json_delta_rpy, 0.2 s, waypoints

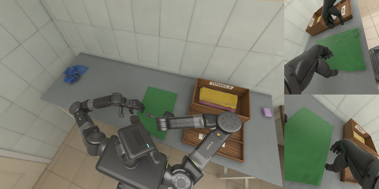R 344 -79 102, -3 1 -100, 98 -18 -3, 53, tips 15 13 124, 21 81 125, 4 81 125, -12 81 122, -28 83 109. L 342 135 101, 0 -1 -100, -49 87 -1, 52, tips 15 -13 125, 21 -81 125, 4 -80 125, -13 -81 122, -28 -83 109. Base. Camera -18 -115 1010, 48 25 -84, 35 -93 -7

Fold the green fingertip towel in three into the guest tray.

{"right": {"position": {"x": 8.9, "y": 0.3, "z": 3.2}, "rotation": {"roll": 0.7, "pitch": 0.1, "yaw": 4.2}, "thumb": {"thumb_x": 0.1, "thumb_y": -0.1, "thumb_z": 0.0}, "index": {"index_x": 0.0, "index_y": -0.2, "index_z": 0.0}, "middle": {"middle_x": 0.0, "middle_y": -0.2, "middle_z": 0.0}, "ring": {"ring_x": 0.1, "ring_y": 0.1, "ring_z": -0.2}}, "left": {"position": {"x": 10.1, "y": 0.0, "z": 3.2}, "rotation": {"roll": -0.1, "pitch": 0.5, "yaw": 15.0}, "grip": 0.55, "thumb": {"thumb_x": 0.1, "thumb_y": -0.6, "thumb_z": 0.0}, "index": {"index_x": 0.0, "index_y": 1.0, "index_z": 0.0}, "middle": {"middle_x": 0.0, "middle_y": -0.7, "middle_z": -0.1}, "ring": {"ring_x": 0.0, "ring_y": 0.3, "ring_z": 0.0}, "little": {"little_x": 0.2, "little_y": -0.6, "little_z": 0.0}}, "base": {"forward": 0.2, "left": 0.6, "turn_left": 0.0}}
